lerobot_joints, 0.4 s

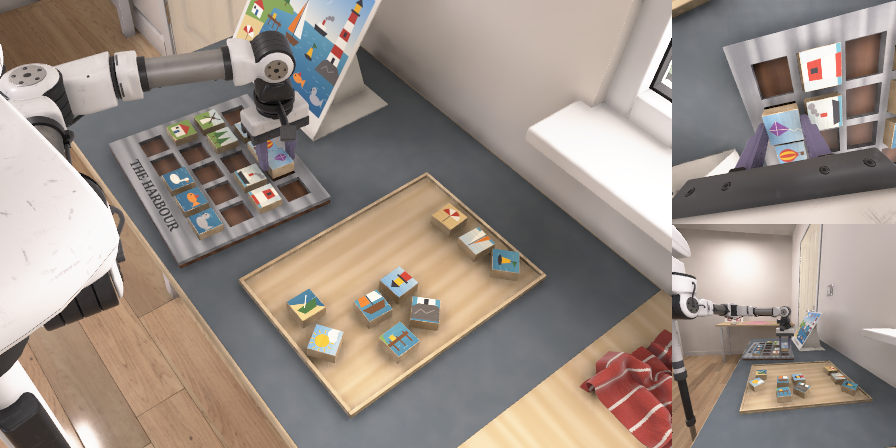R joints -72 85 91 103 94 90 72, 708 175 50, -1 0 -100, -97 23 1, 44. Torso joints 587. Base. Camera 100 -552 982, 47 44 -76, 71 -71 3
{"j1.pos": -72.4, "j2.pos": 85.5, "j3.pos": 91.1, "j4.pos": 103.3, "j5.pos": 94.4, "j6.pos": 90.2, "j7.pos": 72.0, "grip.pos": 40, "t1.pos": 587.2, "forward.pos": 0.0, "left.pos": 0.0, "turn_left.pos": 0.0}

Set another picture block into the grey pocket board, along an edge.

{"j1.pos": -72.3, "j2.pos": 85.3, "j3.pos": 91.4, "j4.pos": 103.3, "j5.pos": 94.7, "j6.pos": 90.0, "j7.pos": 71.8, "grip.pos": 31, "t1.pos": 587.2, "forward.pos": 0.0, "left.pos": 0.0, "turn_left.pos": 0.0}
